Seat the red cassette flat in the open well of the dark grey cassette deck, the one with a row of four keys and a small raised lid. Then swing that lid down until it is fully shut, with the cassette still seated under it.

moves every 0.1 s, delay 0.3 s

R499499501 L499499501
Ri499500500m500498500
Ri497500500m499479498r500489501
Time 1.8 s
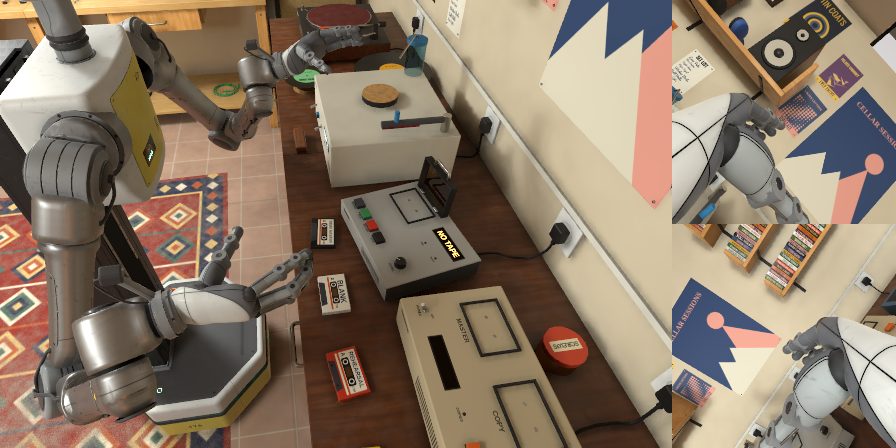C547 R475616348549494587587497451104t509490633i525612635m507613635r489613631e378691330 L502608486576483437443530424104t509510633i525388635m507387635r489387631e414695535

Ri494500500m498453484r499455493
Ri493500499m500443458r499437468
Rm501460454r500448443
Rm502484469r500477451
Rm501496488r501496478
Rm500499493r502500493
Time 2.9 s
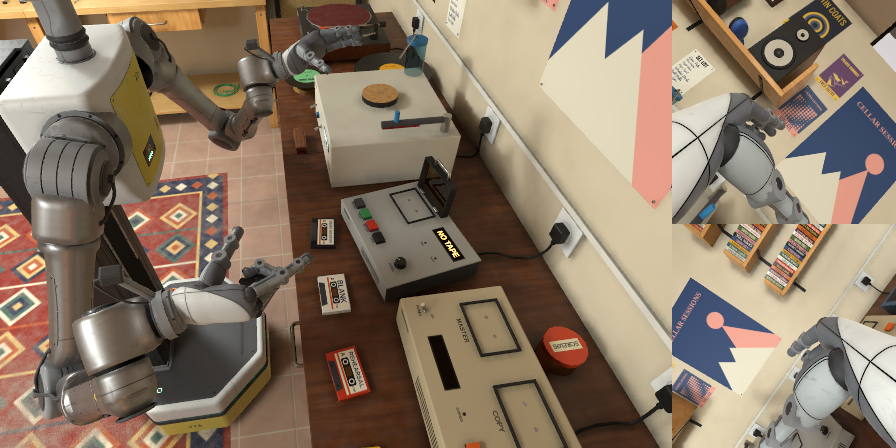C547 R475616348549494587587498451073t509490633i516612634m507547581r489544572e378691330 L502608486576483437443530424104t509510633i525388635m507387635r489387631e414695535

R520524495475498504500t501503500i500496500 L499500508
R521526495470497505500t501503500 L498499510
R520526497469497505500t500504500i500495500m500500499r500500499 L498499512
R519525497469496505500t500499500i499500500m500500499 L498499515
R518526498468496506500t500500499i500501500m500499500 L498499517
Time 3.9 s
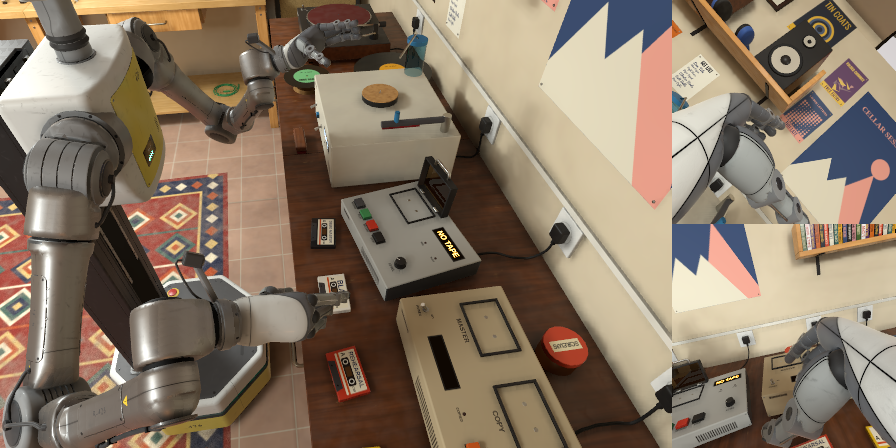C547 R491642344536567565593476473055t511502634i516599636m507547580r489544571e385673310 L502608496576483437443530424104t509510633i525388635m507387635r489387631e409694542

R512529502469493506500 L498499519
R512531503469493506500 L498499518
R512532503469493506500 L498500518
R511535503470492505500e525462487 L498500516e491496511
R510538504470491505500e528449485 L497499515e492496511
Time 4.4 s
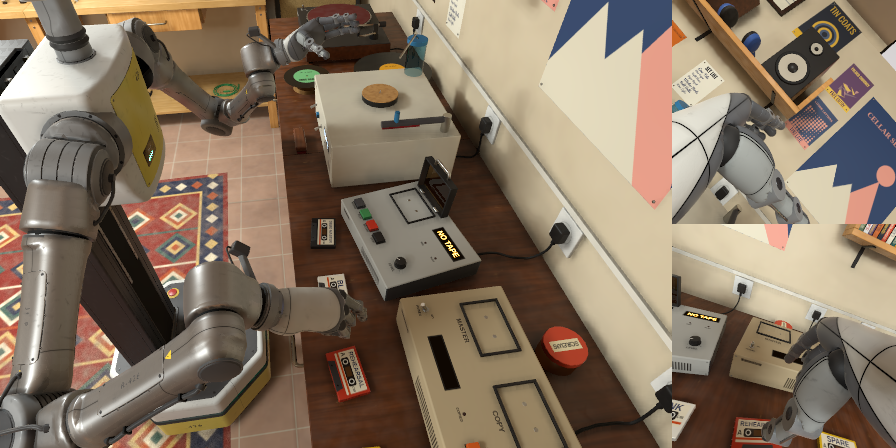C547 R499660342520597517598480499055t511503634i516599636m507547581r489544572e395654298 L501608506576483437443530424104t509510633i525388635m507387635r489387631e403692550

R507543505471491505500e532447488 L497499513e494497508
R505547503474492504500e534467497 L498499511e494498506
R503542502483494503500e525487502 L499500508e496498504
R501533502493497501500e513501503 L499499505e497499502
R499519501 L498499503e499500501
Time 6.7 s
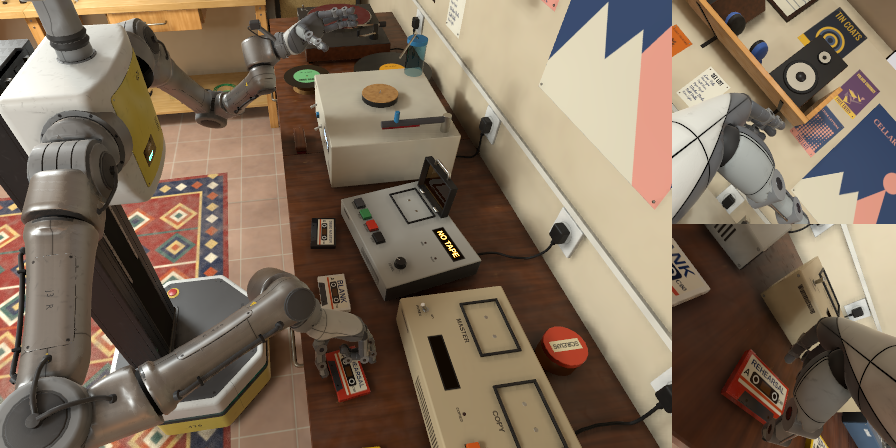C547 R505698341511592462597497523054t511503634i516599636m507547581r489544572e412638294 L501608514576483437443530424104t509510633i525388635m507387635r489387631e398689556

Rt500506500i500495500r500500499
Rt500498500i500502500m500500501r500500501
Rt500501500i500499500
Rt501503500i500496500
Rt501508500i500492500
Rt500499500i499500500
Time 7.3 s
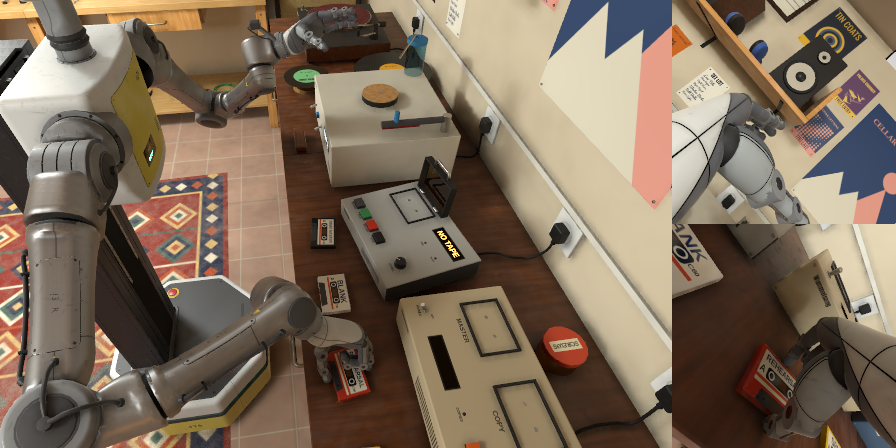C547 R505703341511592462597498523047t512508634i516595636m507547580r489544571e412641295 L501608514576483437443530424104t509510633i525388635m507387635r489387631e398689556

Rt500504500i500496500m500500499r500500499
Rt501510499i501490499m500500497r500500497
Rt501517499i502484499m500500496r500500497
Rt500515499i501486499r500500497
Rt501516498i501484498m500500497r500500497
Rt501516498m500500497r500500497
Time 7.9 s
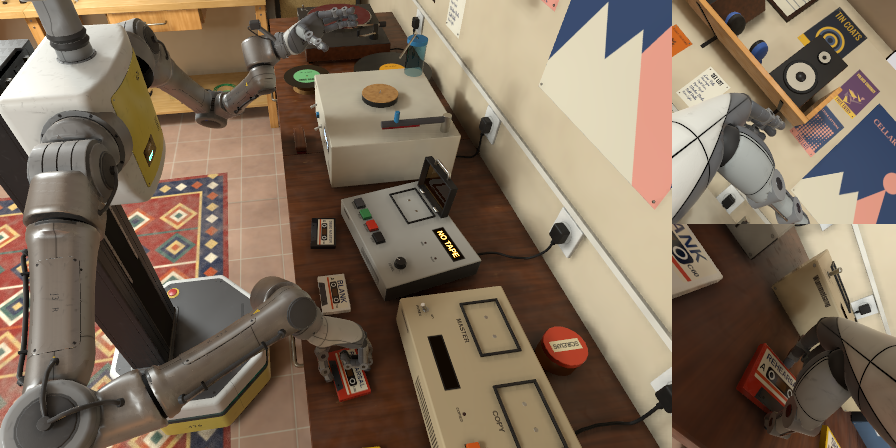C547 R505703341511592462597498523040t512512634i516589636m507547579r489544570e412641295 L501608514576483437443530424104t509510633i525388635m507387635r489387631e398689556

Rt501516498m500500497r500500497
R499497500t501516498m500500497r500501497
R499488500t501516498m500500497r500501497
R499476501t501516498m500500497r500501497e502489497
R499461504t501516498m500500497e506480496
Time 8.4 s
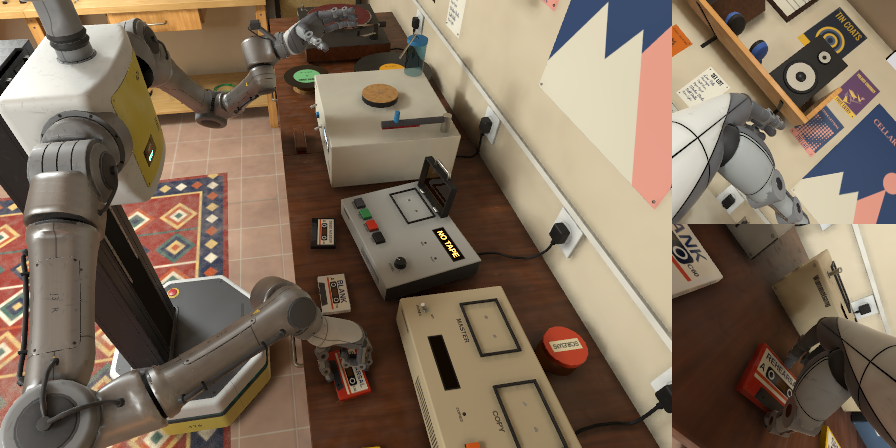C547 R505703341511592462597497523038t512513634i517588635m507547574r489544565e412641295 L501608514576483437443530424104t509510633i525388635m507387635r489387631e398689556

R500451508t501516498m500501497r500501498e511476497
R503447516t501516498e519479500
R505449526t501516498r500502499e528488505
R508458537500499500500t501516498e538502512
R510468545t501516498e547517521
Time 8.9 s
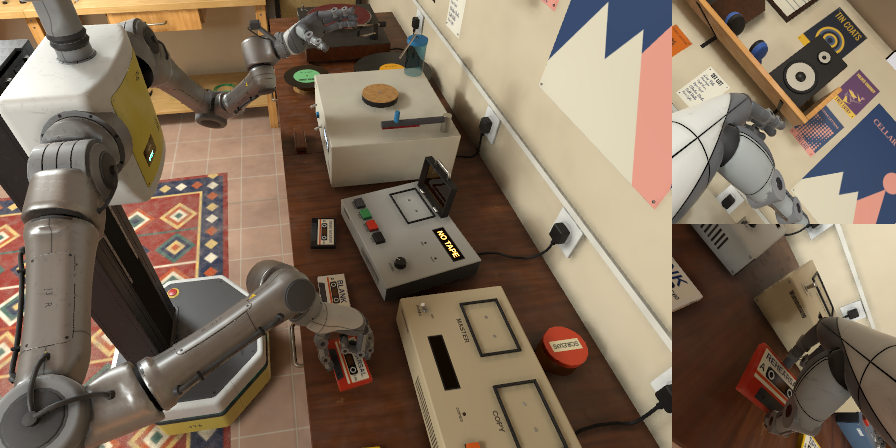C547 R505689342512592462597497523038t512513634i517588635m507548569r489545561e413633293 L500608514576483437443530424104t509510633i525388635m507387635r489387631e398690556

R511479552t501516498
R511487556500499500500t501516498e557517533
R512494558t501516498e558508536
R512497558500499500500t501516498e556498537
R512498557500499500500t501516498e554488538
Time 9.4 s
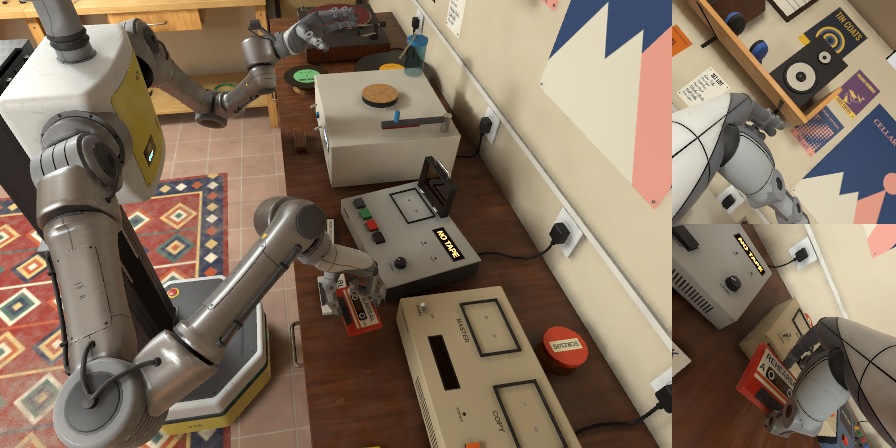C547 R509670361512592463597497524039t512513634i517588635m507548568r489547560e433635301 L501608514576483437443530423104t509510633i525388635m507387635r489387631e398689556

R512498556t501516498e550486539
R513499556501499500500t501516498e546487542
R514500556501498500500t501516498e542489546
R516500556t501516498e539487547
R518500555t502516498e536484550
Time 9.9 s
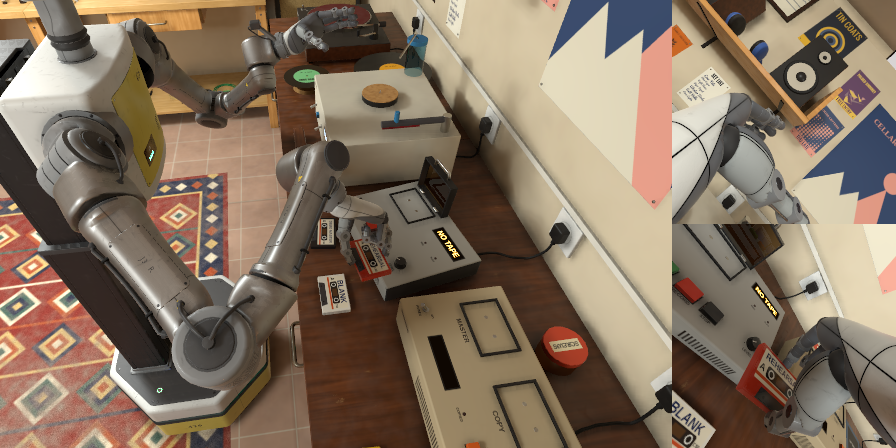C547 R517669392512592462597498525039t512513634i517588635m507548568r489547560e465632324 L501608514576483437443530423104t509510633i525388635m507387635r489387631e398690556

R521501553t502516498e531486550
R523502552t502516498
R527504550501499499500e521496548
R530506547e518493548
R531509543
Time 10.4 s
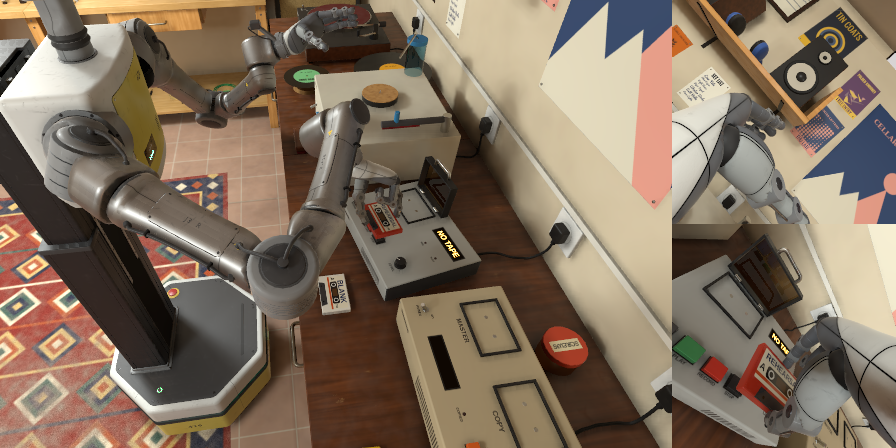C547 R526670418512592462596498526039t512513634i517588635m507548568r489547560e480626344 L501608515576483437443530423104t509510633i525388635m507387635r489387631e398689556

R530512538
R524515527
R516516514501499499500
R508511504
hold
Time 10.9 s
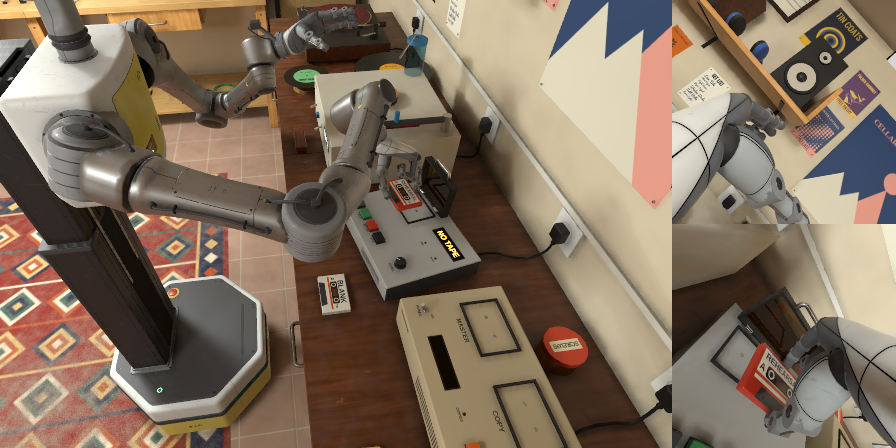C547 R541674442512592462596498527039t513513634i517588635m507548568r489547560e489624368 L501608515576483437443530423104t509510633i525388635m507387635r489387631e398690556

hold
hold
hold
hold
R499499498
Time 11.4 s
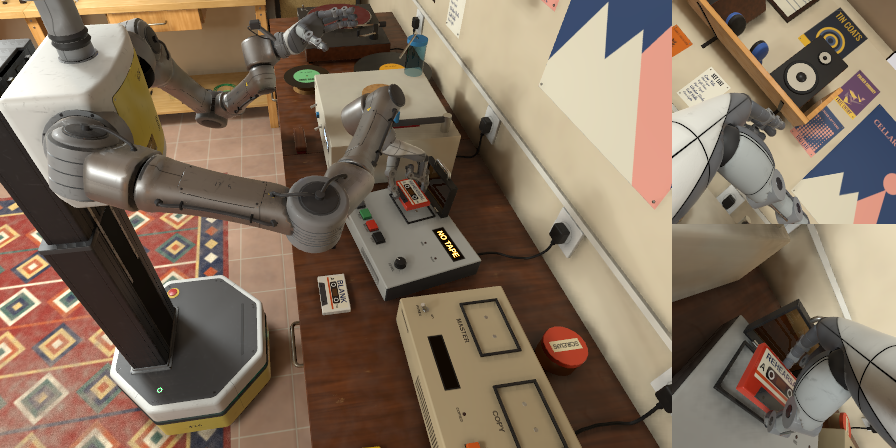C547 R546678446513592463596497527039t513513634i517588635m507548568r489547560e490626373 L500608515576483437443530423104t509510633i525388635m507387635r489387631e398689556

hold
R499499498
hold
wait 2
R503505499
R506511500
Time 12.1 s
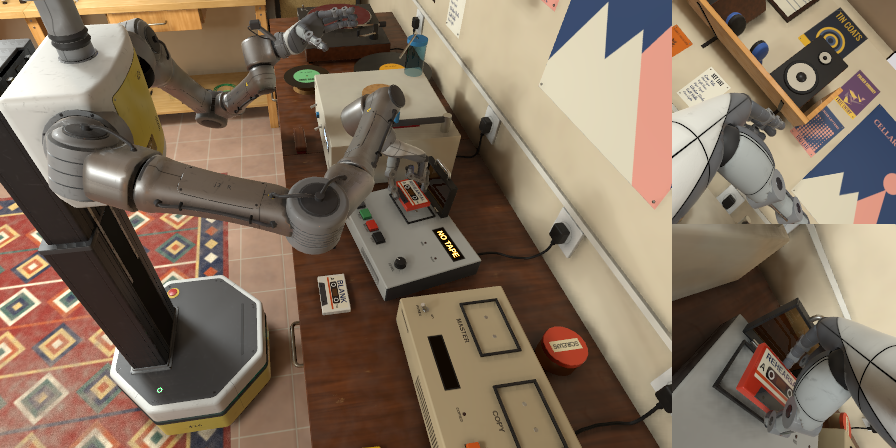C547 R546678445513592463596497527039t513513634i517588635m507548568r489547560e489626373 L500608515576483437443530423104t509510633i525388635m507387635r489387631e398689556

R506515500
R503514500
R501512500
R499509499
R499507499
R499505499
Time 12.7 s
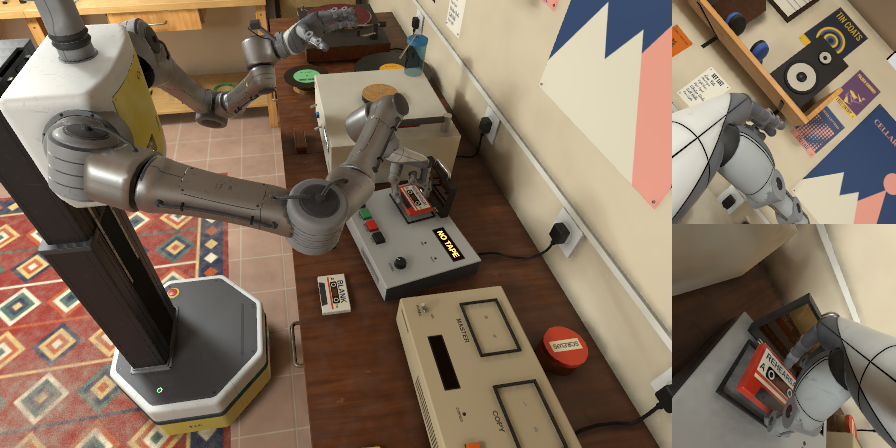C547 R548685446513592463596498527039t513513634i517588635m507548568r489547560e489629374 L501608515576483437443530423104t509510633i525388635m507387635r489387631e398689556

R499503500
Rt502512499i500488499
Rt500504500i500496500
Rt500499500i501500500
Ri501501500
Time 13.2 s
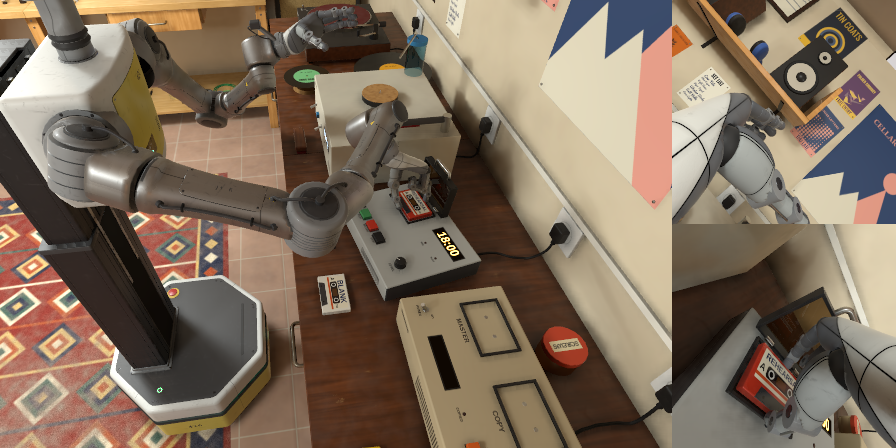C547 R548688446513592463596497527039t512513634i516588635m507548568r489547560e489631374 L500608515576483437443530423104t509510633i525388635m507387635r489387631e398689556

Rt500499500
Rt500499500i500501500
Rt499497500i500503500
Rt499495500i500505500
Rt499495500i501506500
Ri501505500
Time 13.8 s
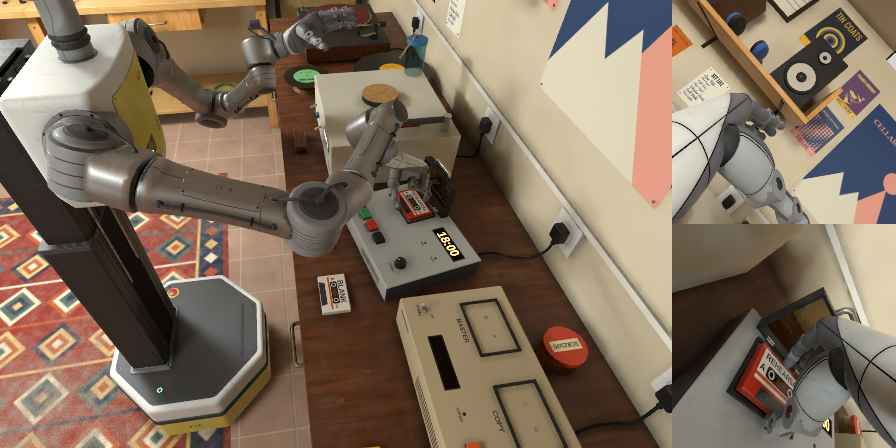C547 R548688446513592463596497527041t512511634i517590635m507548568r489547560e489631375 L500608515576483437443530423104t509510633i525388635m507387635r489387631e398690556

Rt500499500
Rt500502500
hold
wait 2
R497489499e500499500
R493478501e501494499
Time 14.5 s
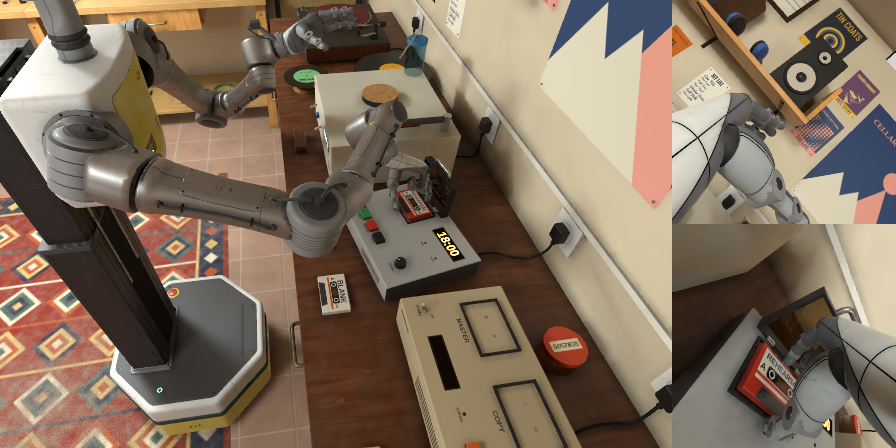C547 R548688446513592463596497527047t512508634i517594635m507548568r489547560e489631374 L500608515576483437443530423104t509510633i525388635m507387635r489387631e398689556

R486466505m500499503r500499503
R481460510t500499500i499499500m500499506r500499505
R485454514m500500506r500499506
R493454518m500500507r500499506
R509460521i500499500m500500506r500498505e506466527
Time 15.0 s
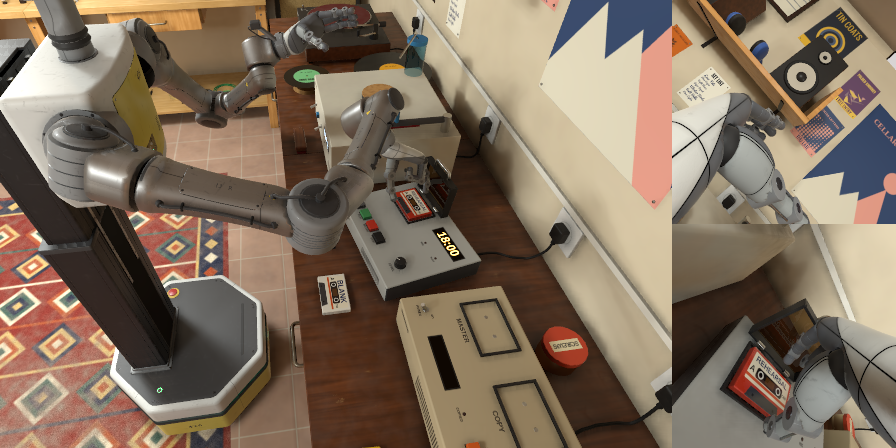C547 R545679447513592463596497528048t512508634i517596635m507548570r489546562e489628374 L501608515576483437443530423104t509510633i525388635m507387635r489387631e398689556

R524471523m500500505r500498504e504474531
R537487521
R538503518 L499499499
R525520510
R506530502
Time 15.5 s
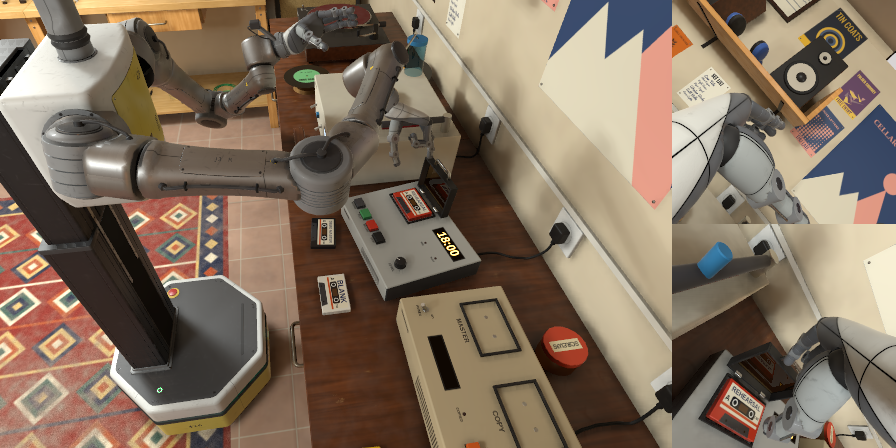C547 R549660457513592463596498527048t512507634i516595635m507547579r489544570e492614383 L500608515576483437443530423104t509510633i525388635m507387635r489387631e398689556

R488522494
R478505490
R472496488e500505481
R470496489
R470499489
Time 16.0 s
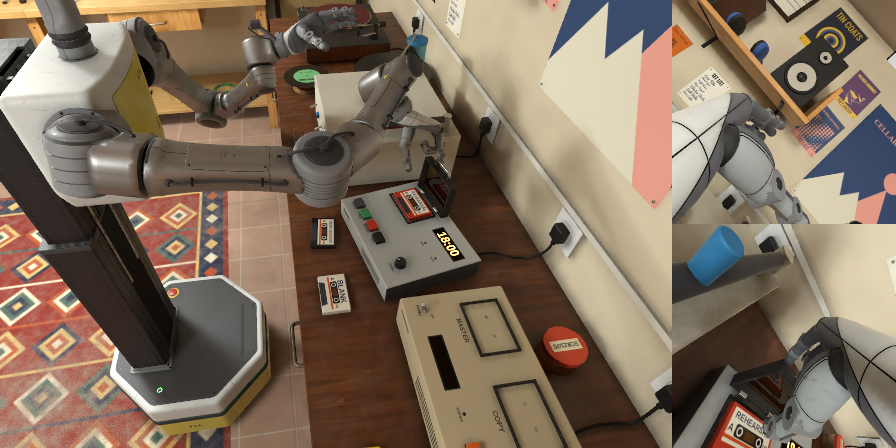C547 R555669460513592463596497527048t512507634i516595635m507547580r489543571e492617391 L501608515576483437443530423104t509510633i525388635m507387635r489387631e398689556

R471501489
R471506489
R472510490
R474514491
R477516492
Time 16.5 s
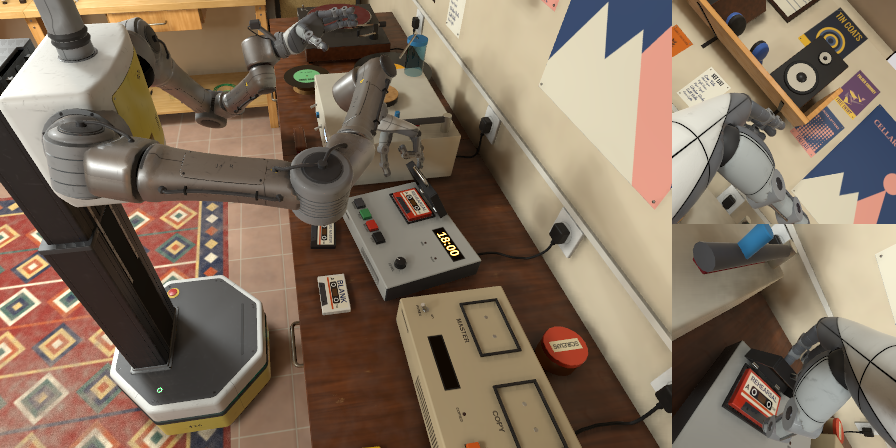C547 R540668455514592463596496528048t512507634i516595635m507547580r489543571e492618381 L500608515576483437443530423104t509510633i525388635m507387635r489387631e398689556

R481516493
R485515494e500500497
R490513495e500499499
R492511497e500501500
R494510497
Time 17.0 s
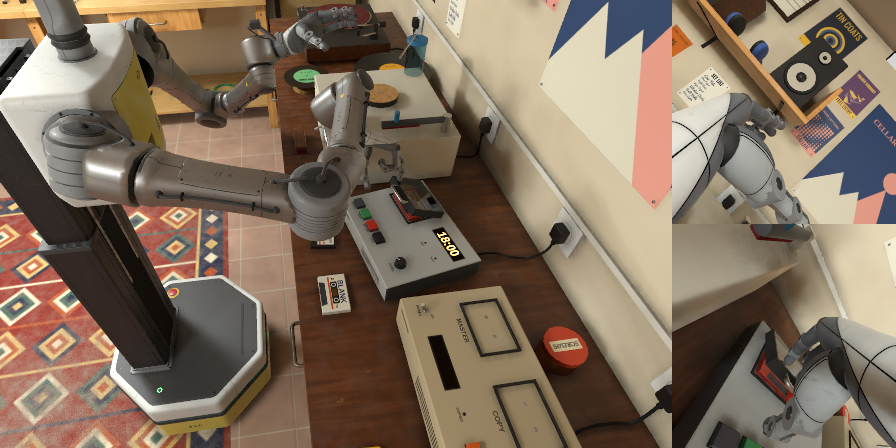C547 R529676451514592463596497527048t512507634i516595635m507547580r489543571e491621376 L500608515576483437443530423104t509510633i525388635m507387635r489387631e398689556

R495508498
R497506498
R497506499
R498507499
R498509498
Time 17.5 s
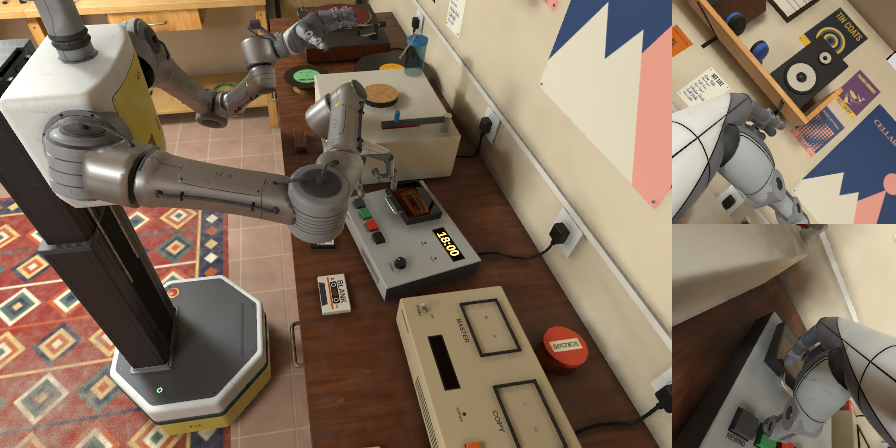C547 R526682450513592463596497527048t512507634i516595635m507547580r489543571e491622375 L500608515576483437443530423104t509510633i525388635m507387635r489387631e398689556

R499511498
R499512497
Ri503498501
R500509497499500503500
Ri505498502
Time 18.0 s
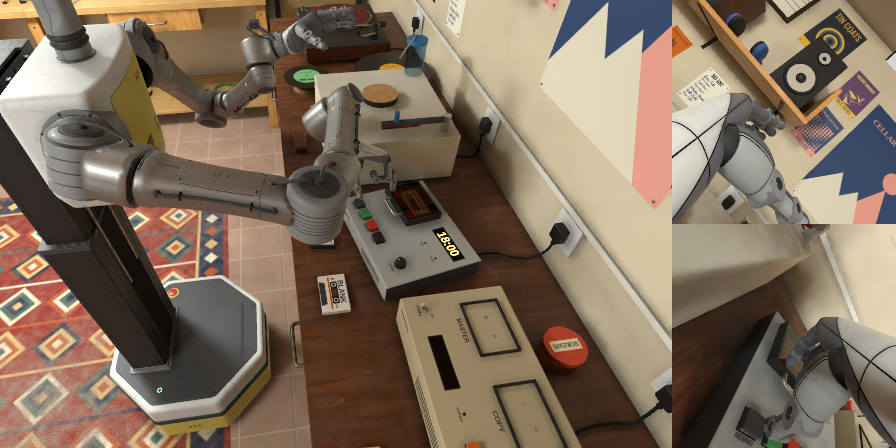C547 R525683451515592464596495528048t512507634i514596634m507547580r489543571e490623375 L500607515576483437443530423104t509510633i525388635m507387635r489387631e398689556

Ri505498502
R500507496t500499500i506498502
R500498496499500502500t499495500i506502501
R499486497500500501500t499492500i507507501
R497469496t499490500i506512500e501486496
R491455493t498490500i499512499e501477493
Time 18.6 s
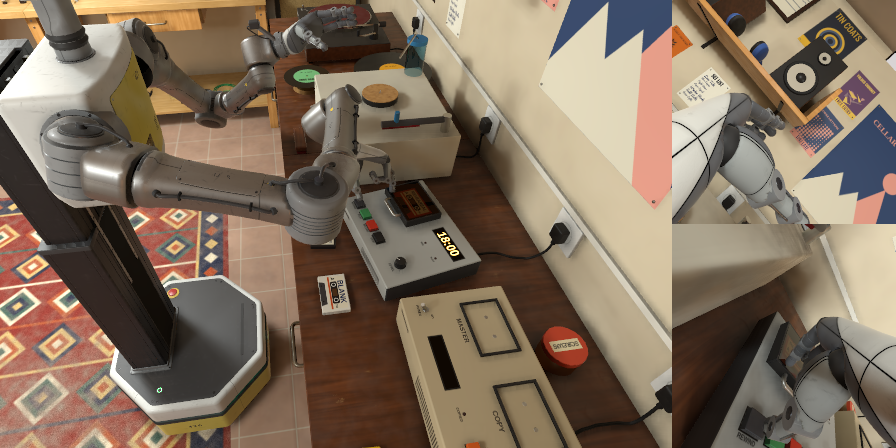C547 R525684451516592464596494528048t511507634i514596635m507547580r489543571e490623375 L500608515576483437443530423104t509510633i525388635m507387635r489387631e398690556

R483455486t498490499i496509498e501463488
R477461478t499494499e500463481
R473468472
R472473471e494475474
R476480475e494472480
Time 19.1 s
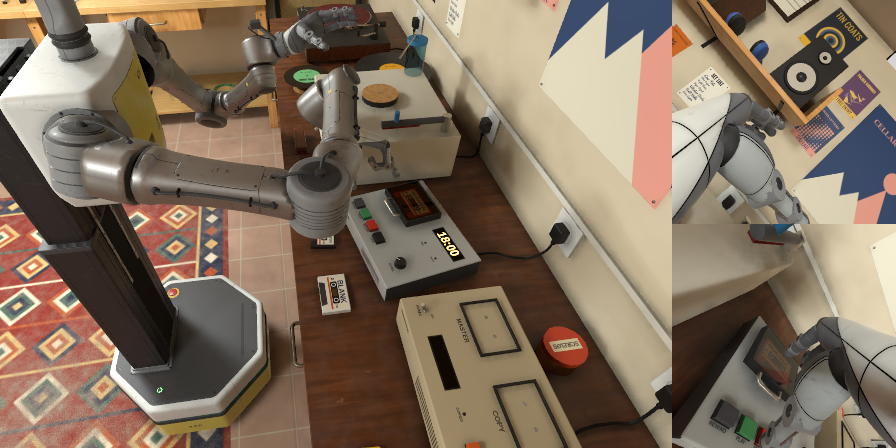C547 R522669448516592464596494528071t509492634i518611635m507547580r489543571e491613372 L500608515576483437443530423104t509510633i525388635m507387635r489387631e398689556

R482486482e495477486
R490493490
hold
hold
hold
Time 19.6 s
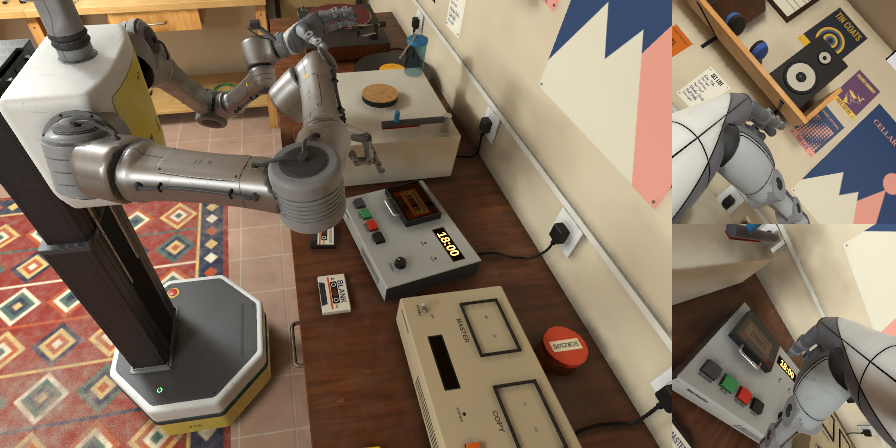C547 R510657436516592464596494528074t509490633i517612634m507547580r489543571e488599361 L500608515576483437443530424104t509510633i525388635m507387635r489387631e398690556

R499499500
hold
hold
hold
hold
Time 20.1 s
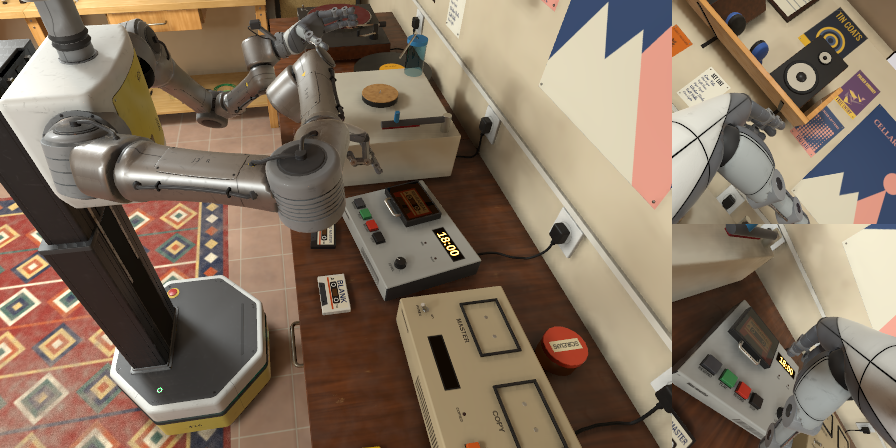C547 R509657435515592464596495528074t509490633i517612634m507547580r489543571e488598360 L501608515576483437443530423104t509510633i525388635m507387635r489387631e398690556

hold
hold
R499499499
hold
hold
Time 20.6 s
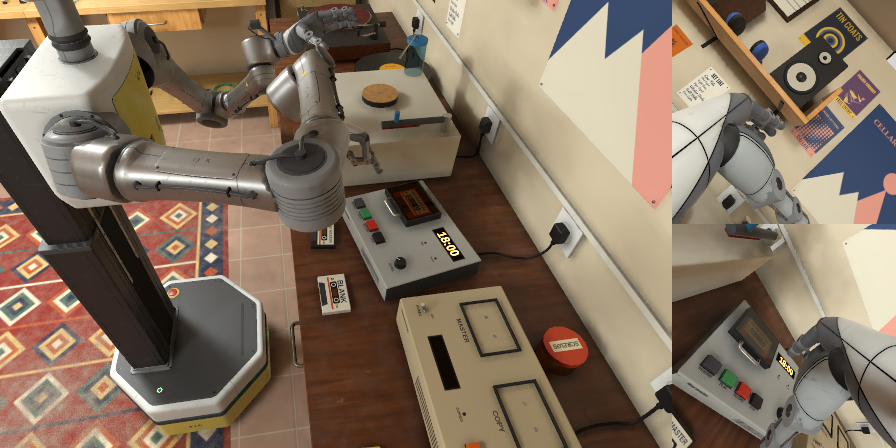C547 R509657435515592464596495528074t509490633i517612634m507547580r489543571e488598360 L501608515576483437443530423104t509510633i525388635m507387635r489387631e398690556

done
